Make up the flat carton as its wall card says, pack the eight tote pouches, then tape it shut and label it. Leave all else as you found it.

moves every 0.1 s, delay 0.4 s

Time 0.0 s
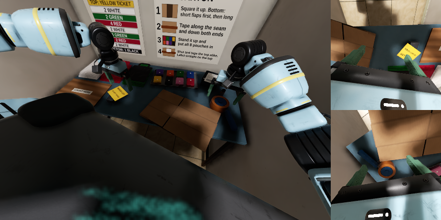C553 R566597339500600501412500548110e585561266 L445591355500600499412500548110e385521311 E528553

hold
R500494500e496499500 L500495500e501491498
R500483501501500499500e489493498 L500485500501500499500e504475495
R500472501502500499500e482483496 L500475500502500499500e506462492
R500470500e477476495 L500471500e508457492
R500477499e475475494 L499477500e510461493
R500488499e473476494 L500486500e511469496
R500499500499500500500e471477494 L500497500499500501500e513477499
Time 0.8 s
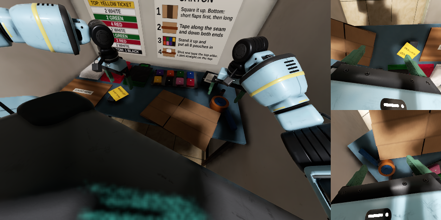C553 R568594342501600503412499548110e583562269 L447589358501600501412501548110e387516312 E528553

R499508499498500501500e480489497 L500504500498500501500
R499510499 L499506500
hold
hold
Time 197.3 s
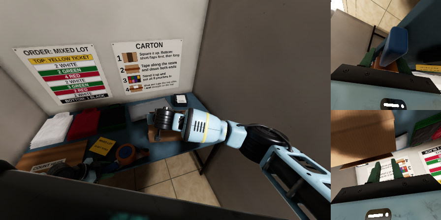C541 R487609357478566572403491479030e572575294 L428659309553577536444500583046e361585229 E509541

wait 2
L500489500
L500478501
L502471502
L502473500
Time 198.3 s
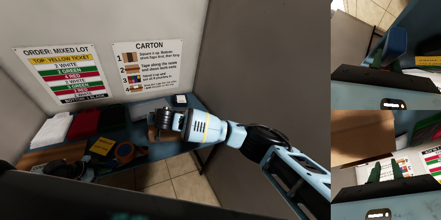C541 R487609357478566572403491479030e572575294 L427651308552578535444500583021e359578229 E509541

hold
L501499500502500498500
R506492489502500500500 L506490502505499492500
R516479469504501500500 L514473506511496482500e505507477
R523472458506502500500 L522459517515494477500
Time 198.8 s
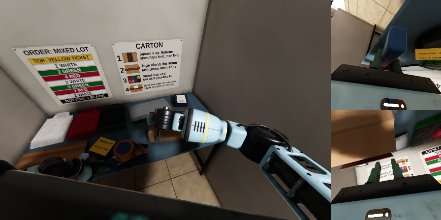C541 R487609357478566572403491479030e572575294 L427648308552578535444500583021e358577229 E509541

R522473461507503500500 L529455532515494479500
R518480471507503500500 L533457544513497483500
R512487483505502499500 L533463547511500488500e506519538
R509492491504502499500e506496500 L532468546510501492500e510523540
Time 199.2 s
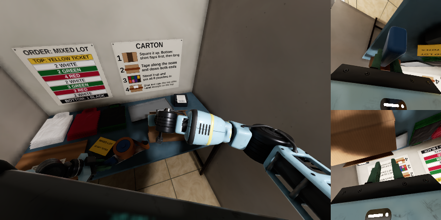C542 R491603349479563575402492480030e580574292 L432641310563563545441502581021e360580223 E509541

R506495494504502500500e504497500 L532470545510502496500e525541535
R505496497505501500500 L533471545510504498500e533545536
R504499500504501500500 L536473547511505499500e533535546
R504500504504502500500 L537473549512505501500e533524552
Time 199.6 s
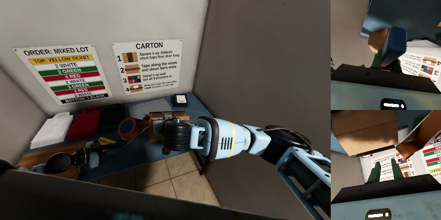C542 R498596338482556581402494482030e585574291 L445624328573540556439501579021e364589236 E509541

R503501507504502499500 L539474550514505505500e536517555
R502502509505501499500 L540473550516505508500e539510557
R501504511505501500500 L542476549516506510500e541502557
R500506514504501500500 L544477549517507513500e542494558
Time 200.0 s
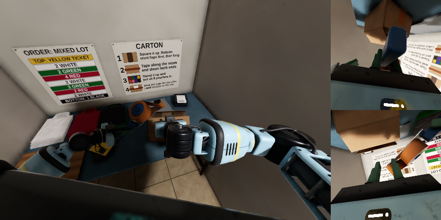C541 R500594337484551585401495484030e586574291 L460612347577531556444491582021e377604255 E509541

R499505517504501500500 L546476547518508517500e543486557
R499508519504501500500 L546479544518508520500
R499507520505501500500 L546479539518509521500
R498508521504501500500 L544481533518509523500
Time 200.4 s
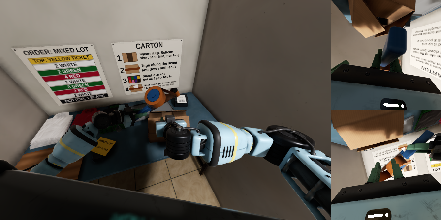C541 R500595343486544589401497486030e585575291 L480601371578530555457463582021e394605280 E509541

R498508522504501500500 L541484527518508525500
R498508522504501500500e492501502 L540485523517507526500
R498508522503501500500 L538487517516507526500
R498507522503501500500 L535489512515508526500
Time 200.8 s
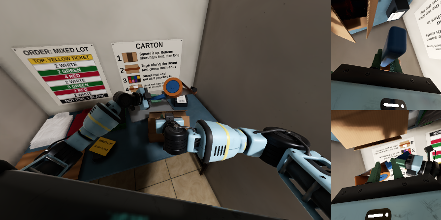C541 R500598350488539591401498488030e583577291 L498593386575540553481436575021e413594301 E509541

R498507521503501500500 L533490507514508526500
R498507521503501500500 L532490503513507526500
R498507521503501500500e490501501 L530491499513507526500
R498507521503501500500e489500502 L529492496512507527500
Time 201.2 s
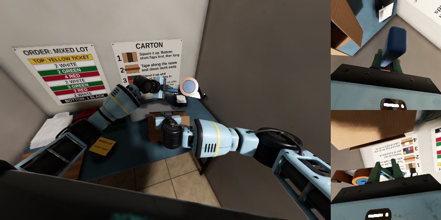C541 R499602360489535593401499489030e580578291 L515588394562554557519420556021e430580312 E509541

R498506521503501500500e489501502 L528492493512507527500
R498506521503501500500e488502501 L528493489511507527500
R499506521 L527493486511507527500
R498505520502500500500 L526492483511507527500
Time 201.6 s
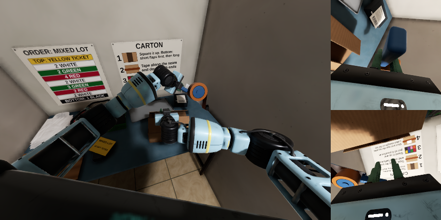C541 R499605370491530595400499491030e575579292 L528585395544565562557426536021e446567316 E509541

R499506520503500500500 L525495479510507527500
R499506520503501500500 L525495477510507526500e537482487
R499504513 L517495484507505517500e525486491
R499501504 L506496493503502506500e510494497
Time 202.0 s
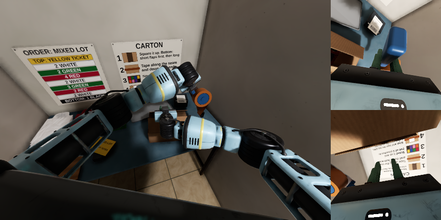C541 R498608380492527596400500492030e570580293 L541582389518567572589458516021e464557314 E509541

Le501501501
hold
hold
hold
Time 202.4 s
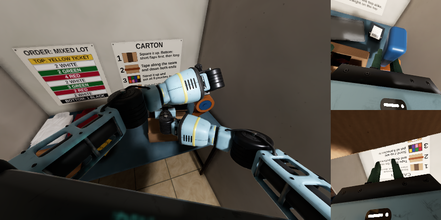C541 R498610386493524597400500493030e565581293 L548581383506562578598482507021e474552310 E509541

hold
L501499500
L501499500499500500500
hold
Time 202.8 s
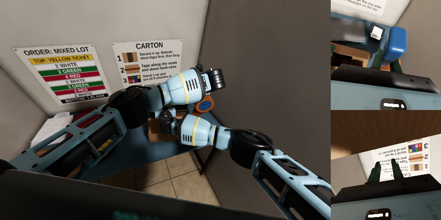C541 R498610386493524597400500493030e565580293 L548581383506563578598482507021e474553310 E509541

hold
L500499499501500499500
R500504500 L499503499
R499516500501500500500 L498513498500500500500
R499527500 L498521498
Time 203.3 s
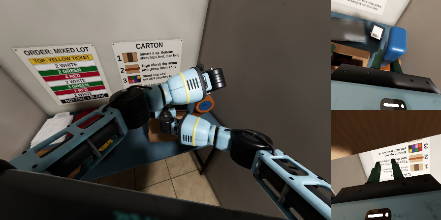C541 R498610386493524597400500493030e565580293 L549581383506564577598483507021e475552309 E509541

R499531500501500500500e490514495 L498524498
R498529501502500500500e488512495 L498524497500500500500
R498529500502500500500 L498524497
R499529499 L498520498500500501500
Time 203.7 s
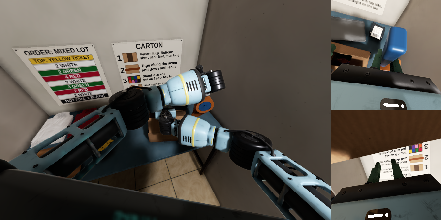C541 R497615386493523597400500493030e563584291 L548585383506563577598483507021e474555310 E509541

R500528499501500499500 L499511499
R501523501
R501519500501500500500
R501518499
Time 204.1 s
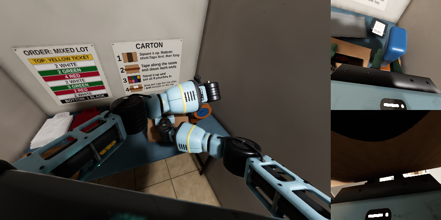C541 R497625387493521598400500493030e558589289 L547595382505563577598484507021e473561310 E509541

R501513500
hold
hold
hold
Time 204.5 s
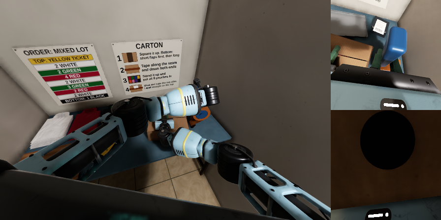C541 R497634387493519598400500493030e553592286 L547597382504563577599485507021e473561309 E509541

hold
hold
L499497502
L499496503
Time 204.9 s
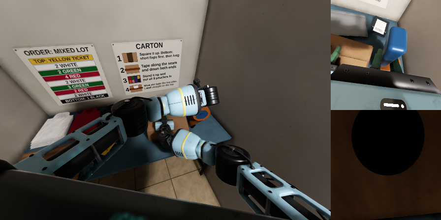C541 R496634387493518598400500493030e553593287 L547598382504563577599485507021e473561310 E509541

hold
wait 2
L493500503500501501500
L487500505500501504500
L483501506500501505500
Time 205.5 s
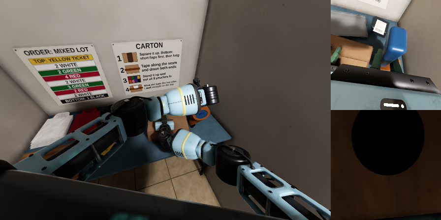C541 R496634387493518598400500493030e553593287 L547597382504563577599485507021e473561310 E509541

L487500504500501504500
L488501504500500504500
R502508500499500499500
hold
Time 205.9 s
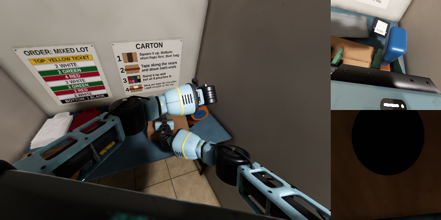C541 R496634387493518598400500493030e553593287 L543597383503564577599489506021e470561311 E509541

hold
hold
L489494502499499501500
L482487501500499497500
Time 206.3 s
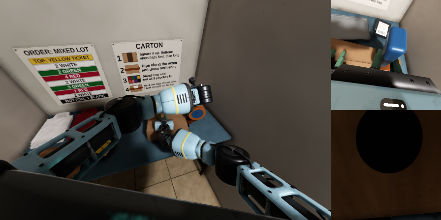C541 R496634387493519598400500493030e553593286 L541597384504563577599487505021e467562312 E509541

L478483501501499495500
L478484500500499494500
L475487500500499492500
L471490500501499490500
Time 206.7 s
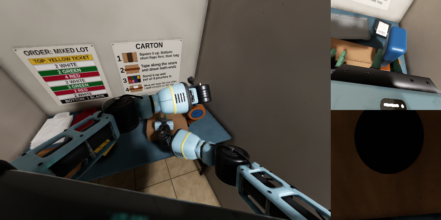C541 R496634387493518598400500493030e553593286 L538594383509563577598481505021e462561314 E509541

L468494500501499488500e455505503
L466496499501499487500
L460500499501499487500
L456506498500500487500
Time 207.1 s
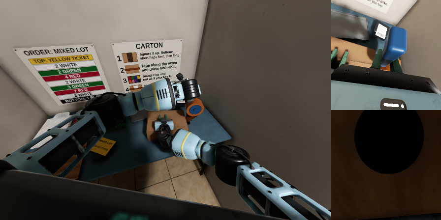C541 R496634387493518598400500493030e553593286 L528588383520559578593462504021e445563317 E509541

L456510498500500490500
R503507500 L458512498499499495500
R502502500498501499500 L460513499500499498500
R501496500497501499500 L460513499500499497500
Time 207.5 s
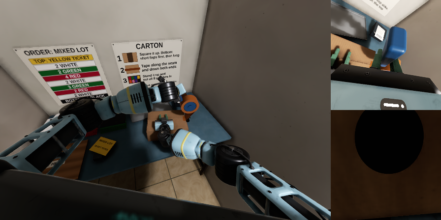C541 R496634387493518598400500492030e553593287 L515588383534552579582442503021e423569315 E509541

R499490500497501499500 L460513499499499497500
R499485498497501500500e509490507 L462509498500500496500
R502489481e521495504 L467502497501500494500
R507497463e532504498 L468504497
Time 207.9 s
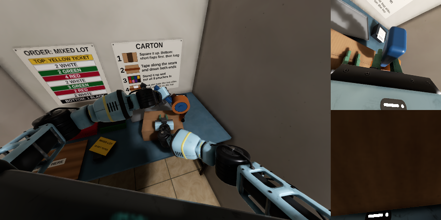C541 R496633386494521598400500493030e554592286 L496593381539548579574433504021e405574308 E509541

R509500455e534509494 L469503497500500498500
R510498458e529508493 L469503498500500498500
R510500473 L468503498
R512501491 L468504498500499498500
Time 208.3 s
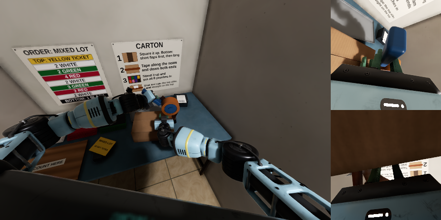C541 R497629378494523597400500494030e563591287 L483594381541545579571429503021e392574301 E509541

R513502500 L468503498500499498500
R513502501 L469503498500500497500
R513501500 L469502497
R513501500 L469502497500500498500
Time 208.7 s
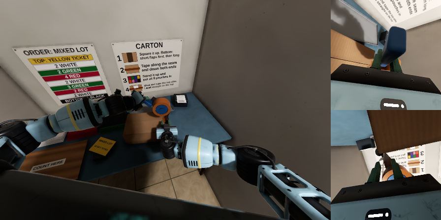C541 R502628367494522597400500494030e573593285 L470596380542544579569428503021e382572294 E509541

R513501501 L469502498
R512501504e509496501 L468503498500499498500
R508501518e498494505 L468503498500499498500
R503502534e486493507 L469503498501500498500
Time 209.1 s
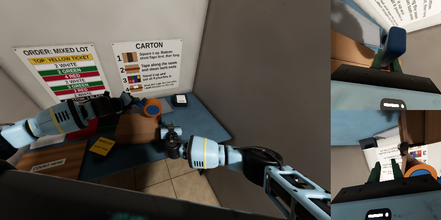C541 R507629367494522597400500494030e578593284 L457597379544543579567426503021e373569286 E509541

R500503541e477494508 L471502498501500497500
R500504539e475495507 L472503498500499496500
R500509525500500500500e480501503 L475503498500500495500
R500513510502500500500e485506499 L475504498500500494500
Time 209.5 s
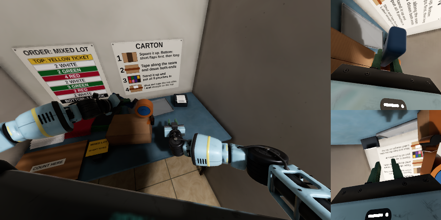C541 R511629375494522597400500494030e577591286 L443598378545541579565424503021e367565278 E509541

R499517502502500500500 L476509498500500493500
R499514502502500500500 L478514498501499495500
R499509501 L488517499500499498500
L499517500500500500500
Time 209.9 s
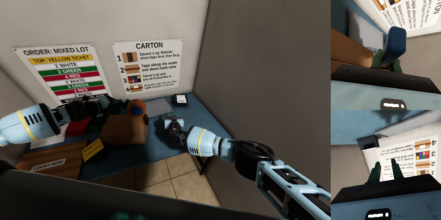C541 R511632386495521598400500494030e569591287 L432599378548537579558419503021e363562272 E509541

L508509500500500499500
L510504500500500497500
L510501500500500495500
L509502500501501494500
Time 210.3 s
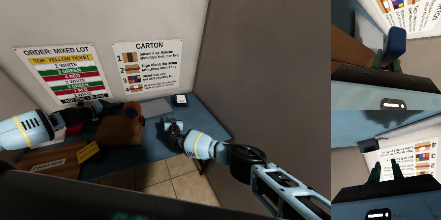C541 R511636387494519598400500494030e566593286 L427606378550535580554416503021e362564270 E509541

L506507500
L502511500500500498500
L501514500
L501513500
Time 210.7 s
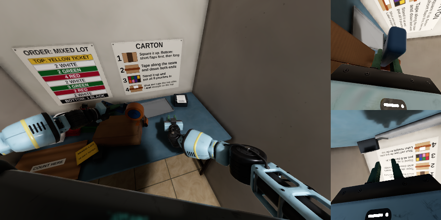C541 R511636387495519598400500494030e566593286 L431608378551532580550414503021e364569270 E509541

L500508499
hold
hold
hold
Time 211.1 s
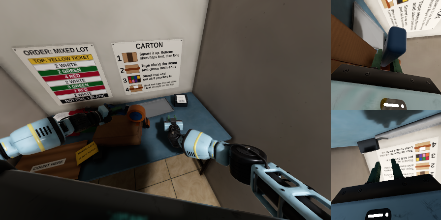C541 R511636387495519598400500494030e566593286 L432613378552531580549413502021e365574270 E509541

hold
hold
R499500501
hold
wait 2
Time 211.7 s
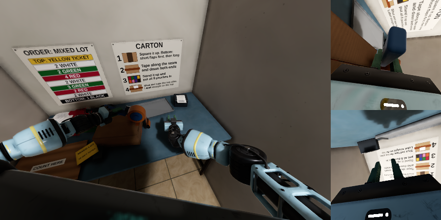C541 R511636387495520598400500494030e565593286 L432614378552530580548412502021e365575270 E509541

L510492501499500509500
L520482502498500516500
L525475502499500517500
L524477502500500514500
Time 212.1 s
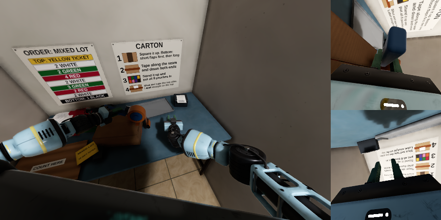C541 R510636387495520598400500494030e565593286 L432614378552531580548413502021e365575270 E509541

L523482502500500513500
L520485502500501512500
L513491501500501506500
L505496500
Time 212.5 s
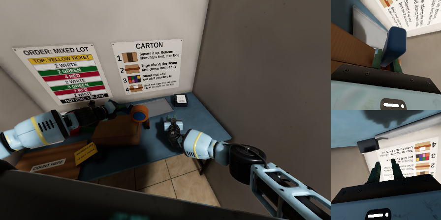C541 R510636387495519598400500494030e565593286 L440607378542545579569428504021e367569277 E509541

hold
hold
R501481493498500500500 L481492499
R502463486495500500500e532482507 L463483498
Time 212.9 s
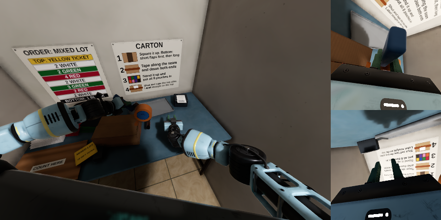C541 R510636387495520598400500494030e565593286 L446603379537550579577437504021e370569282 E509541

R503456478493500500500e535475508 L460467497501499496500
R501465474491500499500e529478506 L471461498501499494500
R501480483e517487503 L485472500501499495500
R501494494 L496490501
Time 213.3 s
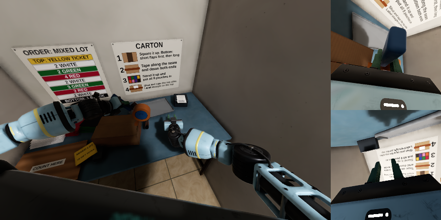C542 R511628384495523597400500494030e572589287 L438600378537550578577437503021e366564277 E509541

R500500500499500500500
R500499500
hold
hold
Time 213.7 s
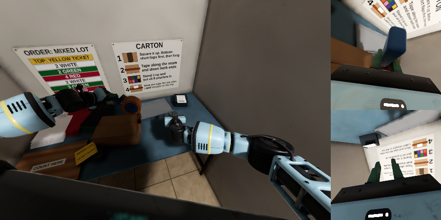C541 R511619377495530595400500494030e580583289 L431589378539547579574433504021e363559273 E509541

L500499499
R484503498497495498506 L500490500
R454507493491486495500e479491508 L500472500
R432509488489480495500e468486511 L500458500
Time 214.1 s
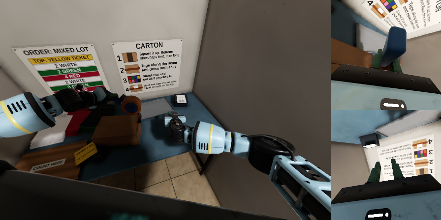C541 R511619377495531595400500494030e580583289 L431589378539547579574433504021e363559273 E509541

R426508486490478497500e463488509 L499454500
R426509486494478500500e462496505 L499456501
R426506487499479504500e460502500 L500455501
R425506487504479506500e457512494 L501455501
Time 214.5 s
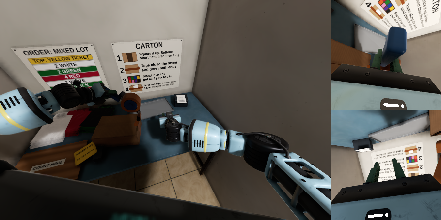C541 R490622374477542588404504473036e572580292 L431577378539548579574433504021e362556273 E509541

R426502488510479509500e454522485 L501454500
R442503489510483508500e462523483 L500465500
R472502493 L499482500
R495501498502498501500
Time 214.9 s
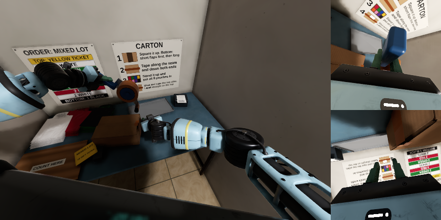C541 R462624370453541578415500448036e554581292 L431560378539548579574433504021e363552275 E509541

R501499500
hold
hold
hold
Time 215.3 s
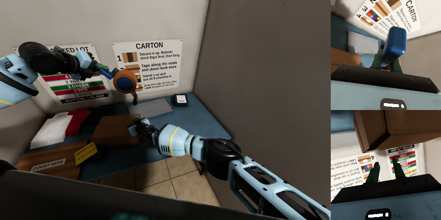C541 R447625367439531573424500435036e544587288 L431552378539548579574433504021e364550276 E509541

hold
L501500499
hold
hold
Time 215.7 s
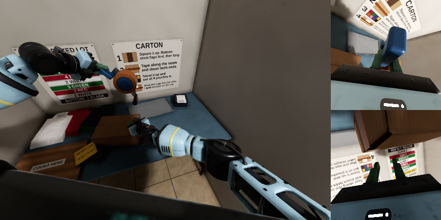C541 R447625367438530573424500435036e544587288 L431552378539548579574433504021e364550276 E509541

hold
R499510501
R498517501499500500500
R498512500 L500499499
hold
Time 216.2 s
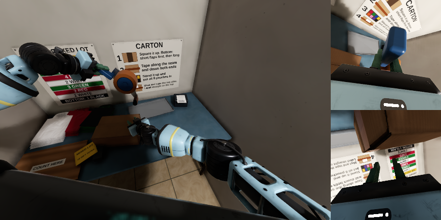C541 R447625367438530573424500435036e544587288 L431552378539548579574433504021e364550276 E509541

R500500500
hold
R500500498500499500500
R502500488502497501500
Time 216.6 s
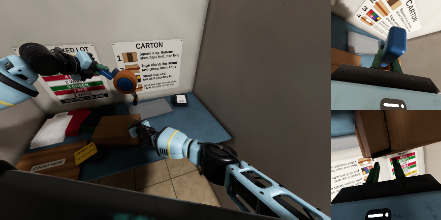C541 R447629367439531573424500435036e541589286 L431552377539547579574433504021e364550276 E509541

R504501479503495502500
R504505482502496502500
R502508492
R500511498
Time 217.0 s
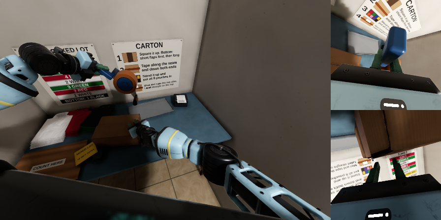C541 R447629365437530572425500434036e544590285 L431552378539547579574433504021e364550276 E509541

R499512499
R500508499500500500500
hold
hold
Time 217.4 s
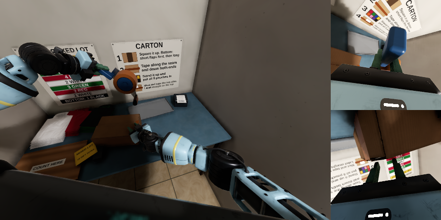C541 R448633361434528570427500431036e547596283 L431552377539548579574433504021e364550276 E509541

hold
R512504501
R524504501e525498506
R531504502
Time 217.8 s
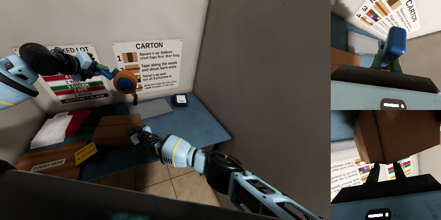C541 R447634360434527570428501431036e546597282 L431552378539548579574433504021e364550276 E509541

R531504502
R531504502
R532504502
R535503503
